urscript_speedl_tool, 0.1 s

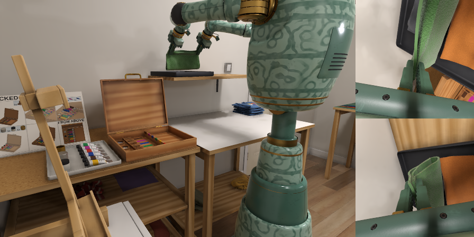R 136 -99 1550, -37 74 56, 41 67 -62, 8. L -46 -94 1427, -37 75 55, 41 66 -63, 8. Base. Camera 397, 0 23 97, 100 0 0

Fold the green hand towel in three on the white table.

speedl(in_tool([-0.003, 0.033, 0.015, 0.00, 0.00, 0.00]), a=5) # right
rq_move(240) # right
speedl(in_tool([0.001, 0.033, 0.026, 0.00, 0.00, 0.00]), a=5) # left
rq_move(240) # left
set_base([0.000, 0.000, 0.00])
